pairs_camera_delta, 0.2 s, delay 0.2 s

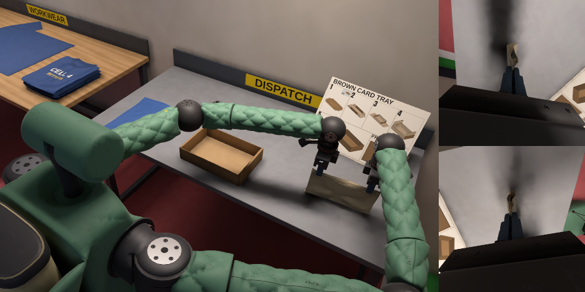R 533 153 1249, 1 72 69, -45 62 -64, 3. L 372 96 1309, 0 72 69, 45 -62 64, 3. Base. Camera 1054, 2 -76 -65

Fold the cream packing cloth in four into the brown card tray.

R: position x=-14 y=+32 z=-8 rotation rx=+5.5 ry=+1.6 rz=-1.8 grip=-1 | L: position x=-14 y=+32 z=-8 rotation rx=+5.2 ry=+1.8 rz=-1.9 grip=-1 | base forward=+0 left=+0 turn_left=+0.0
